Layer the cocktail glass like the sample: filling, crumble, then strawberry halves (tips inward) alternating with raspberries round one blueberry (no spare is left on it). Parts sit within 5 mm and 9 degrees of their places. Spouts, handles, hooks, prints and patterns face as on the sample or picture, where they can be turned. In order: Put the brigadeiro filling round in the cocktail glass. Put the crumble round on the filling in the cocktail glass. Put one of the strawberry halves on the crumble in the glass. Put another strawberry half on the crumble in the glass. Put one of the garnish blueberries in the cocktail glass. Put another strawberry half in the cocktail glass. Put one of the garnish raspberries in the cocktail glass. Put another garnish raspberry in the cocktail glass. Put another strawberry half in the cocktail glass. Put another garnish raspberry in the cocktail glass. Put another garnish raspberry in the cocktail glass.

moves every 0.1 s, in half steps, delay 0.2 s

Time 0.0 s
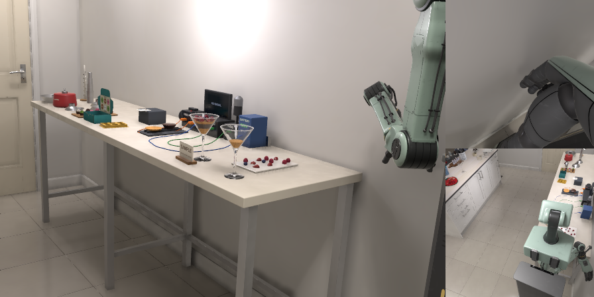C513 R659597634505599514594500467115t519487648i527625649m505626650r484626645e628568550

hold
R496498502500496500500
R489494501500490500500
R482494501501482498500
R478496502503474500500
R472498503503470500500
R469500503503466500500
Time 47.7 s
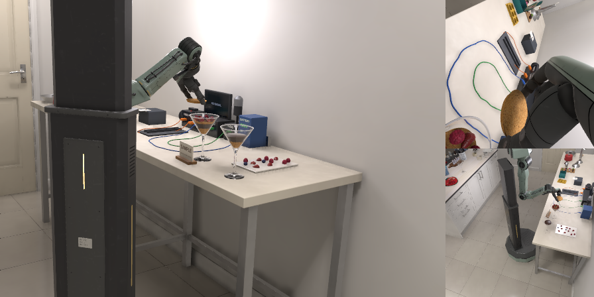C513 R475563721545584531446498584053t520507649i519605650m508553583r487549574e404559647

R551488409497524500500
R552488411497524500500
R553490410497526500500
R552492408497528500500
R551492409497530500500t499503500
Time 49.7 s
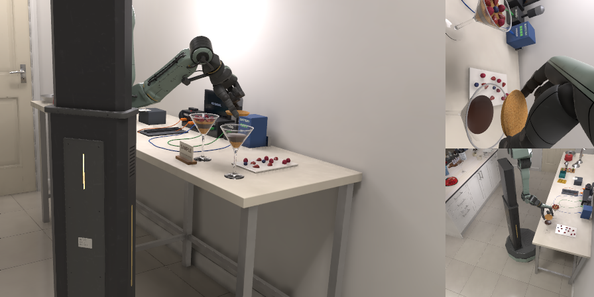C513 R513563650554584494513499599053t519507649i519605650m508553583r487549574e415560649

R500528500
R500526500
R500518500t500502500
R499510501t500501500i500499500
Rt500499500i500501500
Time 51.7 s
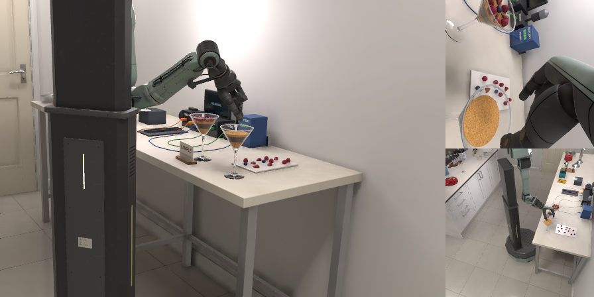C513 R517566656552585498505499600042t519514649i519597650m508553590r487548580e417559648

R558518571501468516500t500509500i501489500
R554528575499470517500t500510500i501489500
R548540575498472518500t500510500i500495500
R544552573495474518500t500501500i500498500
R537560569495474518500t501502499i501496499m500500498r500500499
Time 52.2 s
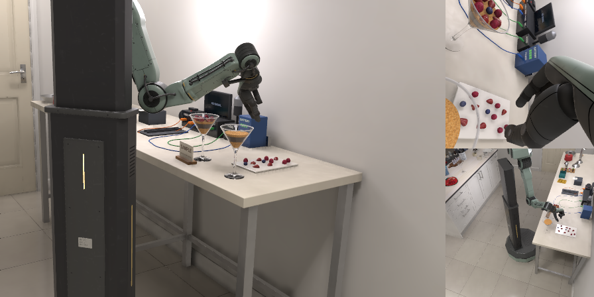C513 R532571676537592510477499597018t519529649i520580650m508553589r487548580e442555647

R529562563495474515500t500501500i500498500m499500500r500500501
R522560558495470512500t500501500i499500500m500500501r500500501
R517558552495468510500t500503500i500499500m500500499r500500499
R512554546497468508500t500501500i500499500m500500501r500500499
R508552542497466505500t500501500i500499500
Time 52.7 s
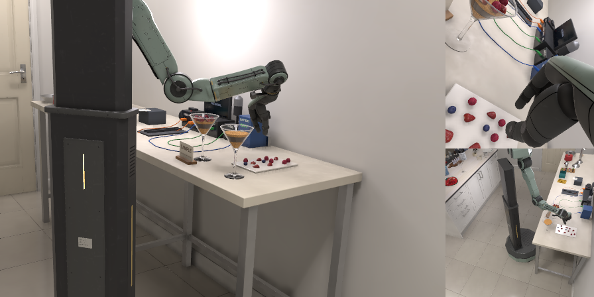C513 R540588694519597512452499587014t520532649i520578650m508552589r487548580e462546654

R507552534497468503500t500503499i500497499m500500499r500500499
R504552529499472501500t500501500i500501500m500501500r500500501
R500550518500482500500t500503500i500498500m500500499r500500499
R500546508500492500500t500502500m500500498r500500498
R499530501m500500496r500500497
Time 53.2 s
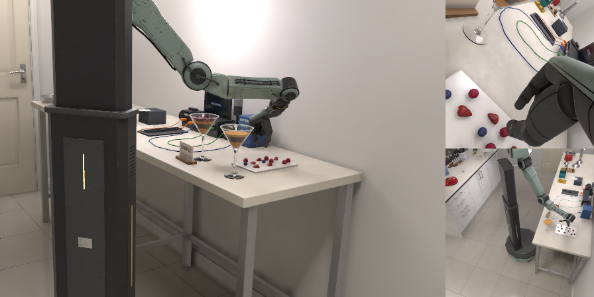C513 R541603704511598514429498570011t520535648i521576650m508553589r487548579e476535662

R500510500t500499500i500501500m500500502r500500502
Rm500500503
hold
R500500500
R497512497
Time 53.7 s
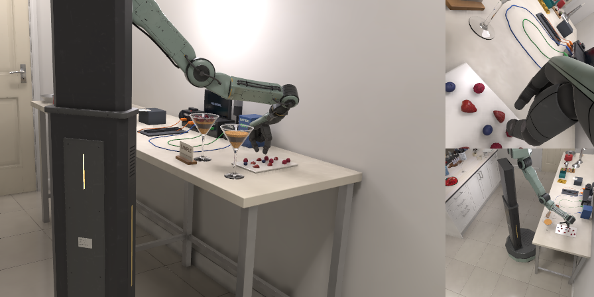C513 R541608704511598514427498569010t520536648i521576650m508553589r487548580e479533663

R492526494500498500500
R492530494
R495526497
R499516499
hold
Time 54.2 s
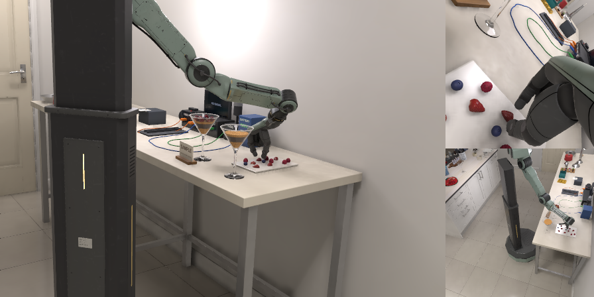C513 R540613703510598514427498568010t520535648i521576650m508553589r487548580e479533663

R500500500
Rt500501500
Rt500504500i500497500
Rt500505500i500496500
Ri500496500
Rt500504500i501496500
Rt500504500i501496500
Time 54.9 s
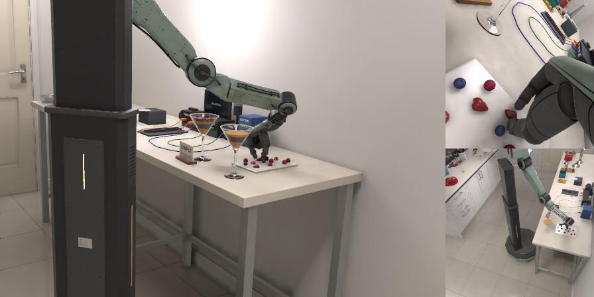C513 R540615703511598514427498568006t520538649i521574650m508553589r487548580e479532663

Ri500496500
Ri500496500
Rt499500500i500500499m500500499r500500499
R499500501500502500500
R497500503500506500500i500501500m500500498r500500498
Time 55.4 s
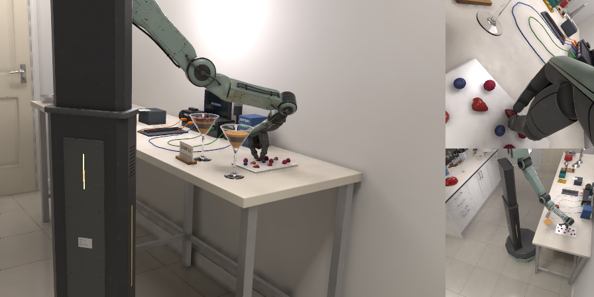C513 R540615703511598514427498568000t520543649i521569650m508553589r487548580e479532663

R495500507500510500500t500501500i500499501
R495500507500512500500i500499500
R493500507500512500500
R493500507500510500500t500502500i500499500
R494502505500510500500i500499500
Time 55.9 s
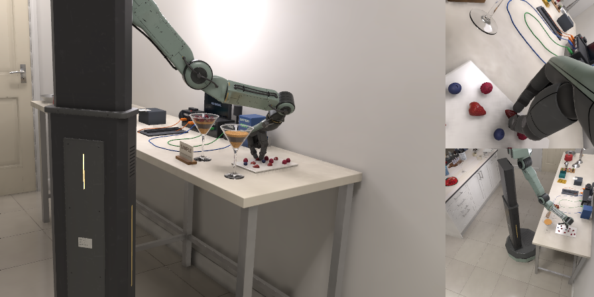C513 R539615704511598513431498573000t519542649i522569650m508553587r487548578e476535663

R495500507500512500500
R494500508500512500500t501501499
R494502508501512499500
R495500507501512499500
R494500505500512500500t500501500
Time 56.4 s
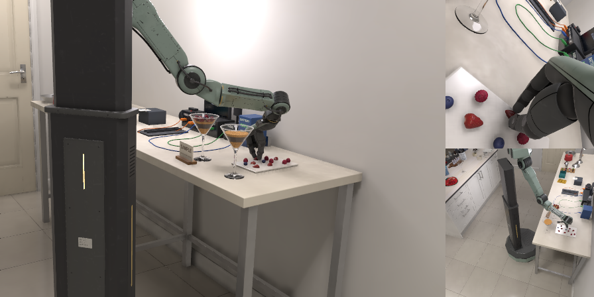C513 R537615706512599511440498580000t519543649i522568650m508553587r487548578e470540662

R495500507500510500500
R495502510500506500500
R495502507500504500500t500499500i500501500
Rt500495500i499505500m500500501r500500501
R500500500t500492500i499508500m500500502r500500502
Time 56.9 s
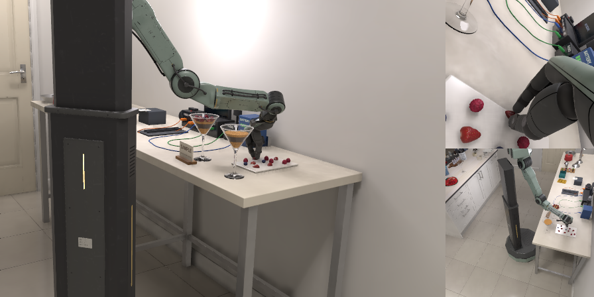C513 R536615708514598511448498585000t519544648i522568650m508553587r487548578e466543662

Ri499507500
hold
hold
R499492501499496496500
R499484501496494493500
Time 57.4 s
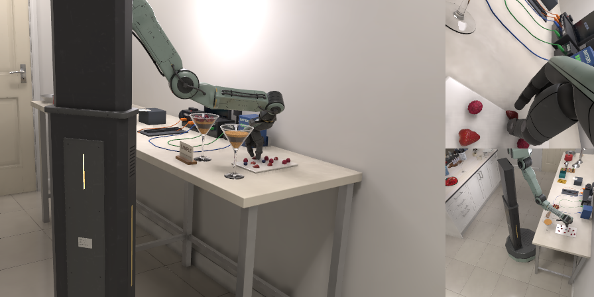C513 R536615708514598510449498586009t519536648i521576650m508553589r487548580e465543662

R497486500495490491500
R496492501495486488500
R496496501495486486500
R497496503495486486500
R497498500495484486500
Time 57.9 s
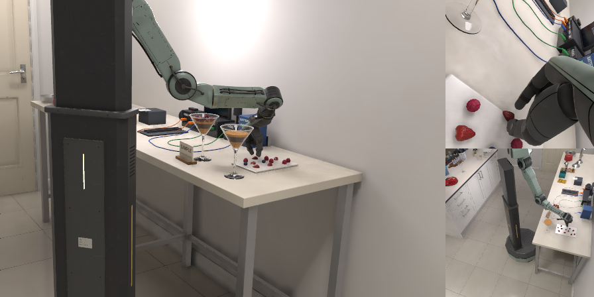C513 R536612708520598509442505581010t519536648i521576650m508553589r487548580e463545662

R496500501495484486500
R496500501497486484500
R499500501498486486500
R497500500498486489500
R497498500498488489500
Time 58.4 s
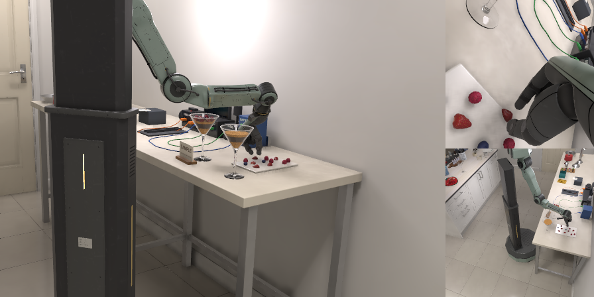C513 R535612709533594509433517572010t519536648i521576650m508553589r487548580e458547663

R497498500499492493500
hold
hold
R503512503
R504522504
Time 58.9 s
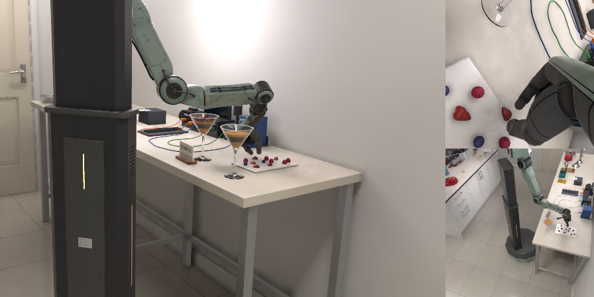C513 R535611709540591511428523565010t519536648i521576650m508553589r487548580e455549663

R503524503
R501518501
R500510500
hold
hold
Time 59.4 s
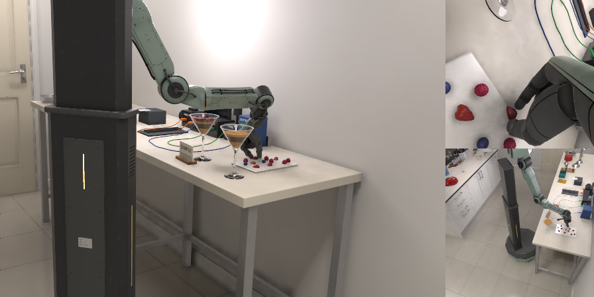C513 R536616709539591511428523566010t519536648i521576650m508553589r487548580e456548663

Rt500501500
Rt500505500i500496500
hold
Rt500504500
Rt500499500i500501500
Rt500500499i500499500m500500499r500500499
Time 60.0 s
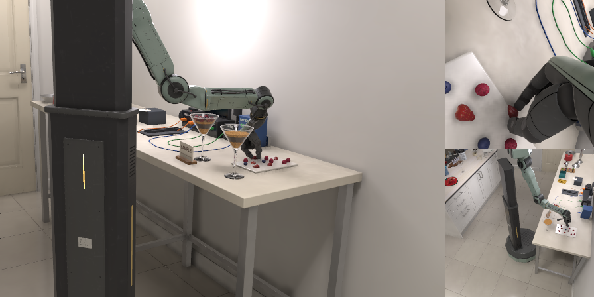C513 R536616709539591511428523566005t519540649i521573650m508553589r487548580e456548663

Rt500501500
R500494500m500500498r500500498
R500488500
R500482500
R500478500t500502500i500498500
R500474500
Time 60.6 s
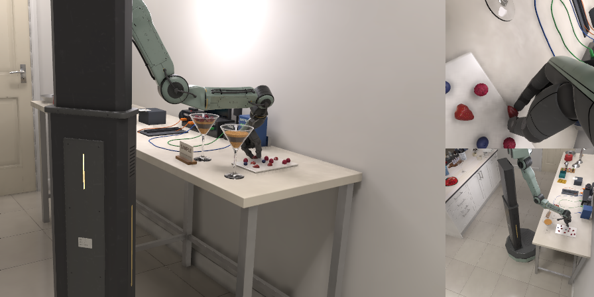C513 R536615709539591511428523566005t519540649i521573650m508553588r487548578e456548663

R500472500
R499482501
hold
hold
hold
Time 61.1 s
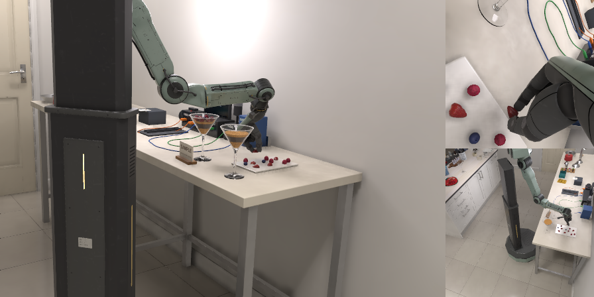C513 R536609709540591511428523566004t519540649i521573651m508553587r487548578e456548663

R499482496500502500500
R498464491500504500500
R494456481500512500500
R490454471501518499500
R488452462501524499500
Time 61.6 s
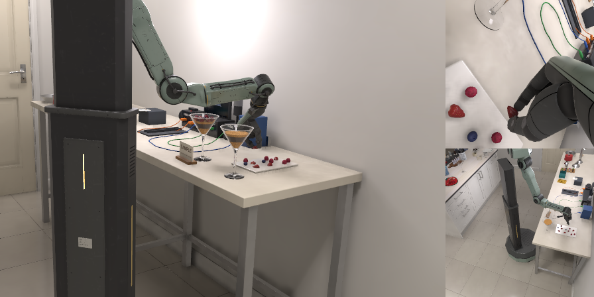C513 R536604708540591510430523567004t519540649i521573651m508553587r487548578e455549663

R486454454501530499500
R486454451500532497500
R486454448500534497500
R487456450501536499500
R489460451501536499500
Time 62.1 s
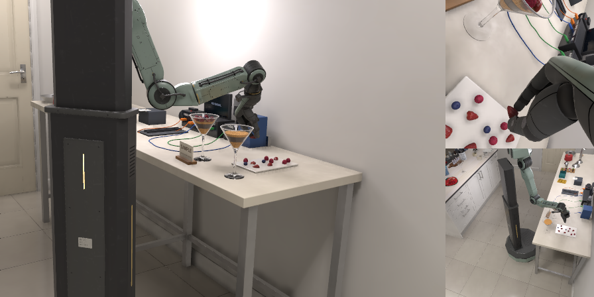C513 R532591696543590500450524584004t519540649i521573651m508553587r487548578e446553658

R491460454499534499500
R491462457499534499500
R494464457500534497500
R494466457500534497500
R494466457500534497500
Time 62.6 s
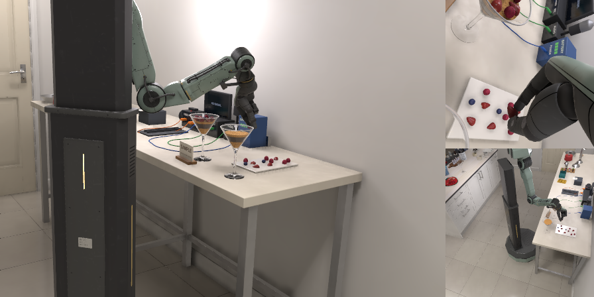C513 R529579682542590486481523595004t519540649i521573651m508553587r487548578e439556654

R494470460499534499500
R494472460497536497500
R492474458497536497500
R492478458499534499500
R491482460499534499500
